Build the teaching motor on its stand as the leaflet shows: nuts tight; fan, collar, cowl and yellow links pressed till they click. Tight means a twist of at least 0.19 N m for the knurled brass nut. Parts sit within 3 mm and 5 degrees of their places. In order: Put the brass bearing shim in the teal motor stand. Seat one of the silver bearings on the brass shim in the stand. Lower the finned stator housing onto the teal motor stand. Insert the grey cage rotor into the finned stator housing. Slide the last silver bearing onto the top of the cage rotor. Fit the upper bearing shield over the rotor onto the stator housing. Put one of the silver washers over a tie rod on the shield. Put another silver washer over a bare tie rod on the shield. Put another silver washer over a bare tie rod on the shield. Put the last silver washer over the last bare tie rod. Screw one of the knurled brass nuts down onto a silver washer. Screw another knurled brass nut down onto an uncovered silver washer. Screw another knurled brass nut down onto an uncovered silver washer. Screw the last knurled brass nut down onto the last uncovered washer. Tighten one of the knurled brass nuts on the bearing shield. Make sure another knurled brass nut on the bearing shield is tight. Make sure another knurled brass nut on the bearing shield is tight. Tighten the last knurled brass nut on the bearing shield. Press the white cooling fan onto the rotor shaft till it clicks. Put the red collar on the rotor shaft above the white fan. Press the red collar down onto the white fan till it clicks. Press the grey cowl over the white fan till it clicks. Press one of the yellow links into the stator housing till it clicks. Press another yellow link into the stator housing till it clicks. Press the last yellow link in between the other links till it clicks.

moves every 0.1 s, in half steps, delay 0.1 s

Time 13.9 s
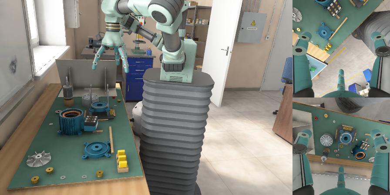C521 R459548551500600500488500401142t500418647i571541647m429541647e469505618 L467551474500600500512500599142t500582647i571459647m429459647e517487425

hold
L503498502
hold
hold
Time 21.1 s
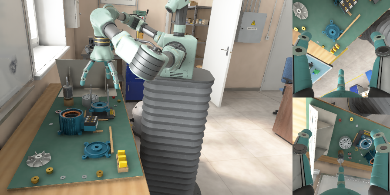C521 R442556600500600500501500400142t500418647i571541647m429541647e485511657 L459566456500600501512499599142t500582647i571459647m429459647e505533409

R459522629502492501500
R461520626502492501500
R463520620502492501500
R470516602500492500500
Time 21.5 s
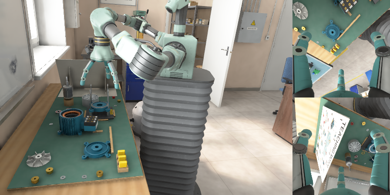C521 R435559619500600500506500400142t500418647i571541647m429541647e489512663 L459566456500600501512499599142t500582647i571459647m429459647e505533409

R477512581502490501500
R486508553
R494502527
hold
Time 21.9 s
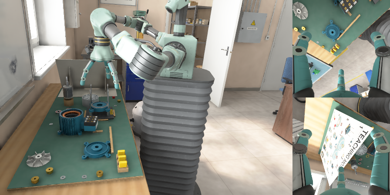C521 R430562635501600500511500401142t500418647i571541647m429541647e492514667 L459566456500600501512499599142t500582647i571459647m429459647e505533409

hold
hold
hold
hold
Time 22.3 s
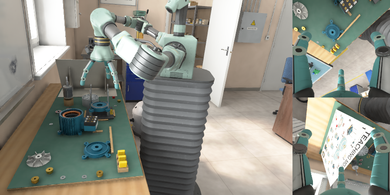C521 R430562636500600501511500401142t500418647i571541647m429541647e493514667 L460566456500600501512499599142t500582647i571459647m429459647e505533409

R503498502
R506496502
hold
hold
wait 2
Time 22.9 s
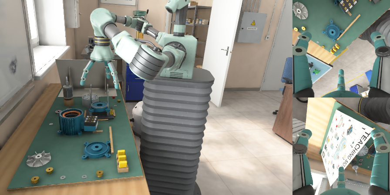C521 R430562636500600501511501401142t500418647i571541647m429541647e493514667 L459566456500600501512499599142t500582647i571459647m429459647e505533409

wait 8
R506498502 L501500503t500499500i499501500m501500500
R525500512 L485510512498502499500t500491500i492505500m508505500
R552502523 L464524524498504499500t500488500i490506500m510506500
R584504540 L440540542500506500500t500489500i490505500m510506500
R609506549 L423552554499506502500t500492500i491505500m509505500e426502535
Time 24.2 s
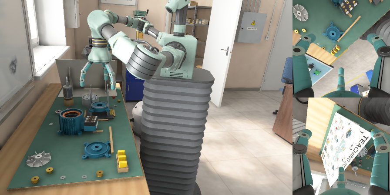C521 R437562639500600501511501401142t500418647i571541647m429541647e498515672 L454569459501600500514500599124t500570647i561465647m439465647e500533411

R625506558 L411560563499506502500t500494500i490506500m510506500
R631506559 L405564566499506502500t500495500i491506500m510506500
R634506559498500499500 L405568569502506501500t500495500i491506500m510505500
R632508558 L406570572502506501500t500493500i490505500m510506500
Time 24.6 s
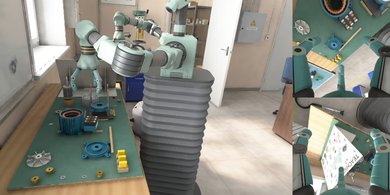C521 R455564647499600501511501401142t500418647i571541647m429541647e512517682 L440579468501600500517500599104t500563647i551471647m449471647e489534417

R627508554 L413572576502506501500t500492500i490505500m510506500
R618506551 L418572582501506503500t500492500i490505498m510506497
R599504543 L426572588501506503500t500492500i490506494m510506493
R576502530 L432572594501506503500t500492500i490506490m510506489
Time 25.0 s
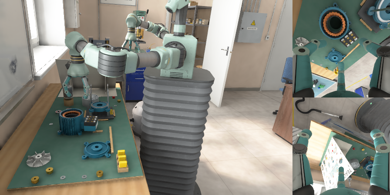C521 R476565656499600500511500401142t500418647i571541647m429541647e533524690 L425591482501600500520500598079t500554647i539477646m462478645e474539428

R547500517 L440570600499506502500t500492500i489506488m510506489
L447570604499506502500t500489493i496502494m504502494
L456570608499508502500t500488490i497502496m503502497
L464570611502506501500t500488488
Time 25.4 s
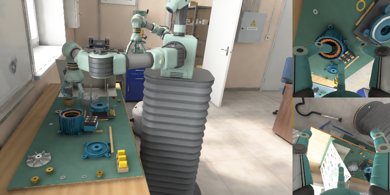C521 R484566660500600500511500401142t500418647i571541647m429541647e543529692 L415604499501600499524500597054t500541643i528483635m472484634e462545443

L470570612502506501500t500490495i496502497m504502497
L472572609502506501500t500489500i487507493m513507493e463558605
L476576600501506503500t500502503i500500499m500499500e470558602
L479576585501508503500t500501497i503498502m496498502
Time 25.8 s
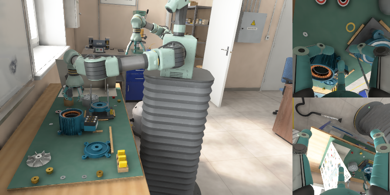C521 R484566660500600500512500401142t500418647i571541647m429541647e543529692 L409616518501600500527500596034t500528637i520488630m480488630e453553461

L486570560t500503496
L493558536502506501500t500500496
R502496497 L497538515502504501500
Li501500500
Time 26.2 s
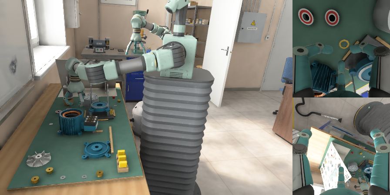C521 R484566660500600500511500401142t500418647i571541647m429541647e542529692 L406629529501600500531500595045t500531633i526485633m474485633e451562474

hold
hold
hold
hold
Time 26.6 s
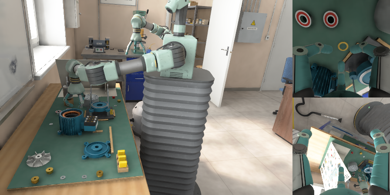C521 R484566660500600500512500401142t500418647i571541647m429541647e543529692 L406630529500600500531500595045t500531633i526485633m474485633e451562475

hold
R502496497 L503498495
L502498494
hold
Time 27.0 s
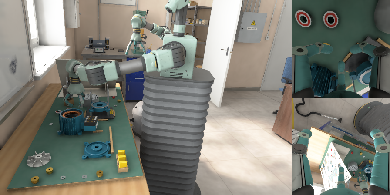C521 R484566660500600500511500401142t500418647i571541647m429541647e543529692 L406630529500600500531500595045t500531633i526485633m474485633e451563475

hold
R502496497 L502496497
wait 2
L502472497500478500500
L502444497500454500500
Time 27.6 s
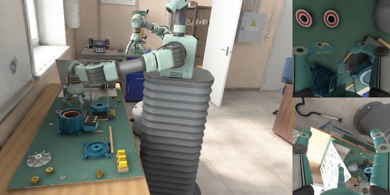C521 R484566660500600500511500401142t500418647i571541647m429541647e542529692 L406629529500600500529500596045t500531633i526485633m474485633e451562474

L501412498500436500500
L504402498500432500500
L503406499500432500500
L504424498500436500500e495474504
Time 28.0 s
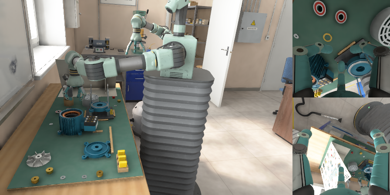C521 R484566660500600500512500401142t500418647i571541647m429541647e542529692 L406616529500600500496500600045t500531633i526485633m474485633e450557473

L502452497500454500500
hold
L501492498500492500500
L501498498
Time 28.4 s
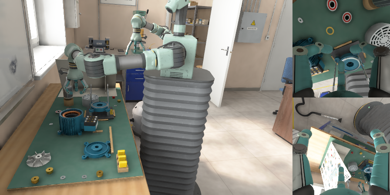C521 R484566660500600500511500401142t500418647i571541647m429541647e542529692 L406609528500600500471500596045t500531633i526485633m474485633e450553472

hold
L502502497500498500500
L498514489500488500500
L490532479500476500500
L481554468500468500500
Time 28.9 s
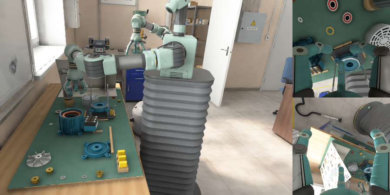C521 R484566660500600500511500401142t500418647i571541647m429541647e542529692 L406610528500600500468500595045t500531633i526485633m474485633e450555472

L474570460500464500500
L471578457500464500500
L473574458500464500500
L477562465500464500500
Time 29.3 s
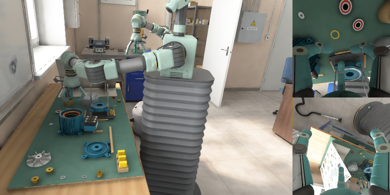C521 R484566660500600500511500401142t500418647i571541647m429541647e542529692 L401622522500600500449500586045t500531633i526485633m474485633e451562472

L485546473499466502500
L491526484501474503500
L498510492
hold
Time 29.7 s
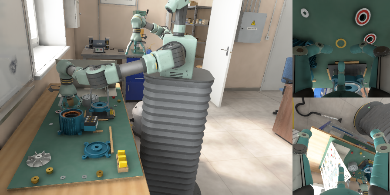C521 R484566660500600500511500401142t500418647i571541647m429541647e542529692 L398630518500600500434500575045t500531633i526485633m474485633e452566472

L502498497500500500500
hold
hold
hold
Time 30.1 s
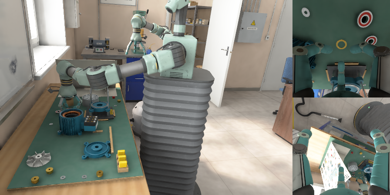C521 R484566660500600500511500401142t500418647i571541647m429541647e542529692 L398630518500600500433500575045t500531633i526485633m474485633e452566472

L504514498
L504530498
L504548498
L504552498
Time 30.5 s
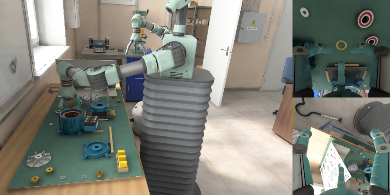C521 R484566660500600500511500401142t500418647i571541647m429541647e542529692 L398632518500600500433500575045t500531633i526485633m474485633e453568473

L504550498
L504540498
L503524499
hold
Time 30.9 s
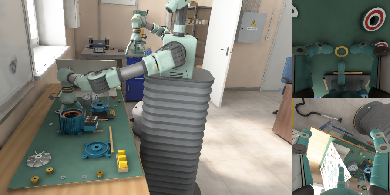C521 R484566660500600500511500401142t500418647i571541647m429541647e542529692 L398641518500600500433500575045t500531633i526485633m474485633e454572475

L501500498
hold
hold
Lt500498500i496502500m504502500
Lt500497500i496503500
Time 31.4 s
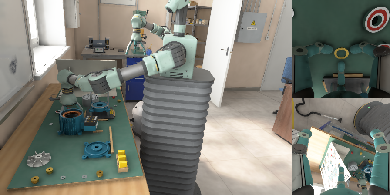C521 R484566660500600500511500401142t500418647i571541647m429541647e542529692 L398642518500600500433500575045t500531633i526485633m474485632e454573475

Li496503500
Lt500494500i496503500m504503500
Li496502500m504503500
Li496502500m504502500
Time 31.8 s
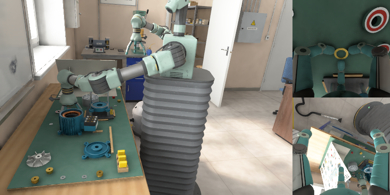C521 R484566660500600500511500401142t500418647i571541647m429541647e542529692 L398642518500600500433500575034t500526633i522488632m478487632e454573475

Lt500497500i496502500m504502500
Lt500497500i496502500m504502500
Lt500497500i498501500m499500500
Lt500499500i500499500
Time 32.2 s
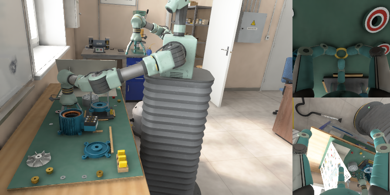C521 R484566660500600500511500401142t500418647i571541647m429541647e542529692 L398642518500600500433500575027t500522633i518489633m481489632e454573475

Lt500499499i497501498m503501498
Lt500498498i495503497m506503497
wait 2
L502490497m505502498
L504482498
L504470498
L504460501
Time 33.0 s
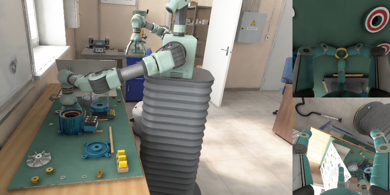C521 R484566660500600500511500401142t500418647i571541647m429541647e542529692 L398641517500600500433500575027t500522632i518490632m481490632e454573475

L509440501
L515422503
L530402506
L544392513
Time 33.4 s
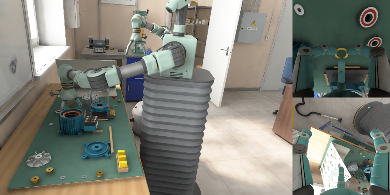C521 R484566660500600500511500401142t500418647i571541647m429541647e542529692 L399631518500600500433500575027t500522632i518490632m481490632e453566471

L563390518
L575394524
L588404528e500462478
L595410530
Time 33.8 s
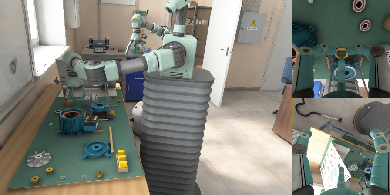C521 R484566660500600500511500401142t500418647i571541647m429541647e542529692 L408615521499600500433500575027t500522632i518490632m481490632e452559466

L600416531
L600418531
L597430532
L592444528
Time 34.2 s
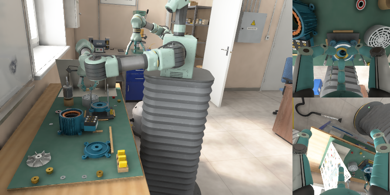C521 R484566660500600500511500401142t500418647i571541647m429541647e542528692 L426599527499600500433500575027t500522632i518490632m481490632e452551463

L574474523
L552498516
L529510507
hold
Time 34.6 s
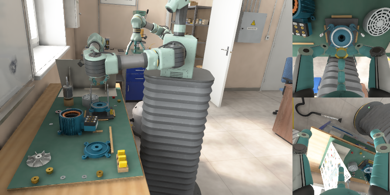C521 R484566660500600500511500401142t500418647i571541647m429541647e542528692 L438595531500600500433500575027t500522632i518490632m481490632e452551464

hold
hold
hold
L506506499
L506516499
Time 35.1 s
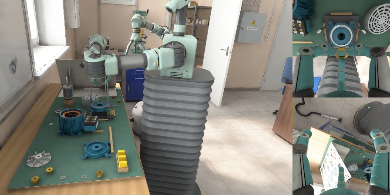C521 R484566660500600500511500401142t500418647i571541647m429541647e542528692 L438595531500600500433500575027t500522632i518490632m481490632e452551464

L506534499
L504550498
L502570497e510556499
L502584497
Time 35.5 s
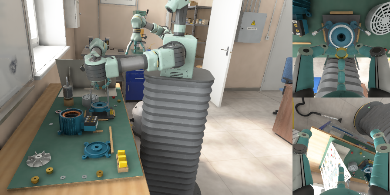C521 R484566660500600500511500401142t500418647i571541647m429541647e542528692 L439602532500600500434500575027t500522632i518490632m481490632e452555464

L501590498
L501588498
L501576498
L502560497e508526498
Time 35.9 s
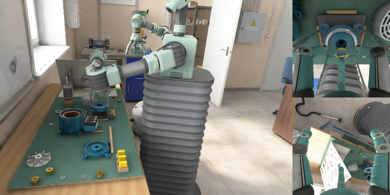C521 R484566660500600500511500401142t500418647i571541647m429541647e542528692 L439619532501600500433501575027t500522632i518490632m481490632e455567464

L502536497e503510499
L502516497
Li496503498m506502497
hold
